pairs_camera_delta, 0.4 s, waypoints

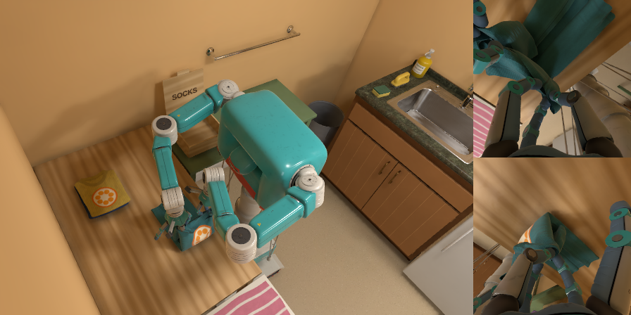R -224 267 1348, -3 60 80, -58 -66 48, 0, tips 0 -3 121, 95 0 109, 0 10 123, -30 0 123. L -118 210 1404, -16 65 74, -59 -66 46, 0, tips 0 4 121, 30 0 123, 0 -10 123, -97 0 107. Base. Camera 1374, 14 -64 -76

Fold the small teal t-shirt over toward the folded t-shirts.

R: position x=-21 y=-11 z=+23 rotation rx=-1.6 ry=+0.7 rz=-0.7 grip=-1 thumb thumb_x=+0 thumb_y=+6 thumb_z=-4 index index_x=+2 index_y=+0 index_z=-2 middle middle_x=+0 middle_y=-12 middle_z=-6 ring ring_x=+0 ring_y=+0 ring_z=+0 | L: position x=-23 y=-11 z=+25 thumb thumb_x=+0 thumb_y=-6 thumb_z=-4 index index_x=+0 index_y=+0 index_z=+0 middle middle_x=+0 middle_y=+12 middle_z=-6 ring ring_x=+0 ring_y=+0 ring_z=+0 | base forward=+0 left=+0 turn_left=+0.0
